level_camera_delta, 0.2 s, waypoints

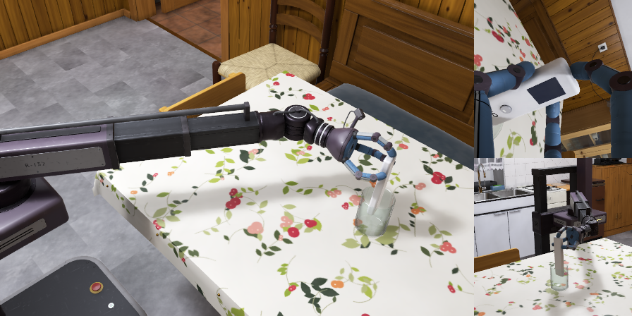R 356 766 837, 82 4 -57, -47 -52 -71, 46, tips 0 -31 145, 25 14 145, -29 16 146. Camera 1773, 0 67 74, 100 0 0

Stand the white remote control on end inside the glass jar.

R500530500499500499485t499529487i478485489m534474476
